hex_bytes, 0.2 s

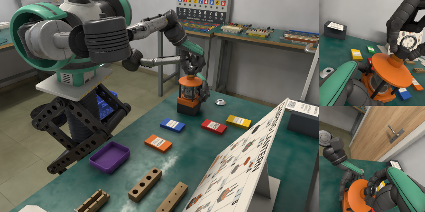R 118 379 893, -1 100 -1, 97 1 26, 19, tips 16 31 124, 24 65 125, 6 64 125, -10 41 62, -21 39 56. L 128 501 907, -48 53 -70, -82 0 57, 71, tips 15 -5 125, 23 -90 127, 6 -90 125, -10 -43 56, -22 -42 51. Base. Camera 561, 0 52 86, 100 1 0

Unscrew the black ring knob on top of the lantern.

8007F57F28047F1354F638008008008008008008008008008007FF7F480A80D7F68008008008008008006B4800800800800800800800800800800800800800800800800800800
